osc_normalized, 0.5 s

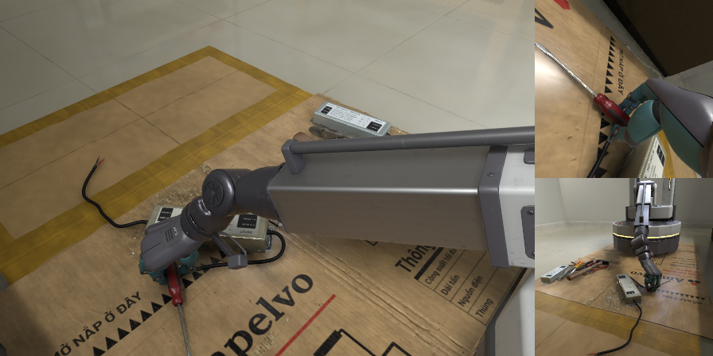R 746 241 27, 23 -10 -97, 45 89 1, 24, tips 14 25 122, 24 64 123, 6 64 123, -8 31 78, -18 32 70. Camera 325 434 655, 51 -53 -68, -72 -69 0

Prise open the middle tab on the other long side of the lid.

[0.000, 0.000, 0.000, 0.000, 0.000, 0.000, 0.90, 0.000, 0.021, -0.006, 0.001, -0.007, -0.002, 0.000, -0.016, -0.003, 0.000, -0.006, -0.016, 0.004, -0.001, -0.015]
